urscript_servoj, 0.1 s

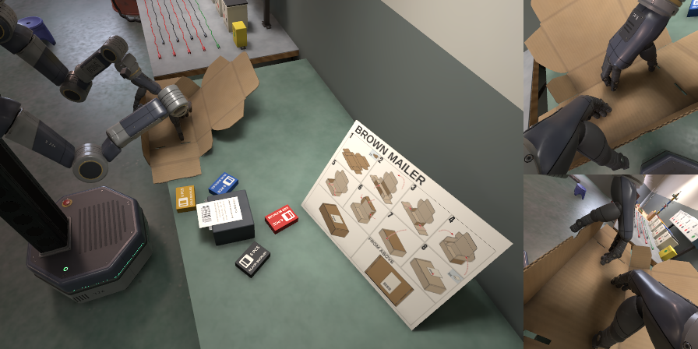R joints 12 43 -23 69 52 -93 -65, 539 -82 15, 2 2 -100, 13 99 2, 96, tips 14 -9 123, 21 104 125, 4 105 125, -12 105 122, -28 103 103. L joints -4 29 -24 99 10 -103 35, 450 20 33, -28 -17 -94, -96 4 28, 86, tips 15 4 125, 21 -97 126, 4 -95 125, -13 -99 121, -28 -98 105. Torso joints 500. Base. Camera 517 -1041 838, 21 61 -77, 94 -33 0
servoj([0.2139, 0.7434, -0.4089, 1.1999, 0.9118, -1.6202, -1.1431]) # right
rq_move(0) # right
set_thumb([0.014, -0.009, 0.123]) # right
set_index([0.021, 0.104, 0.125]) # right
set_middle([0.004, 0.105, 0.125]) # right
set_ring([-0.012, 0.105, 0.122]) # right
set_little([-0.028, 0.103, 0.103]) # right
servoj([-0.0763, 0.5034, -0.4158, 1.7281, 0.1802, -1.7923, 0.6038]) # left
rq_move(28) # left
set_thumb([0.015, 0.004, 0.125]) # left
set_index([0.021, -0.097, 0.126]) # left
set_middle([0.004, -0.095, 0.125]) # left
set_ring([-0.013, -0.099, 0.121]) # left
set_little([-0.028, -0.098, 0.105]) # left
set_torso([0.500])
set_base([0.000, 0.000, 0.0000])

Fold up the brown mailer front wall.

servoj([0.2058, 0.7427, -0.4243, 1.1694, 0.8863, -1.6163, -1.1402]) # right
rq_move(33) # right
set_thumb([0.016, -0.006, 0.124]) # right
set_middle([0.004, 0.096, 0.127]) # right
servoj([-0.0558, 0.5171, -0.4364, 1.6781, 0.2106, -1.7715, 0.6038]) # left
set_thumb([0.014, 0.001, 0.125]) # left
set_middle([0.003, -0.103, 0.125]) # left
set_ring([-0.014, -0.101, 0.121]) # left
set_little([-0.028, -0.099, 0.105]) # left
